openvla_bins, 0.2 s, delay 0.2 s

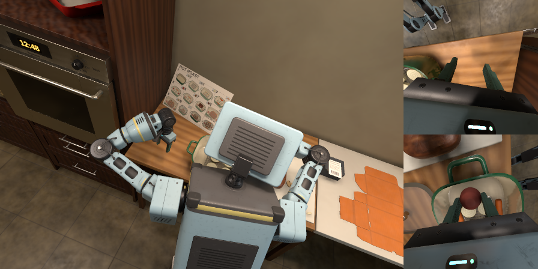R 244 155 1325, -1 65 76, -35 71 -62, 46. L -201 60 1276, -20 66 73, -75 -58 32, 60. Base. Camera 2081, 15 -62 -77

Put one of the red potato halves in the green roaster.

126 147 155 128 128 128 102 128 128 128 128 128 128 139 128 128 128
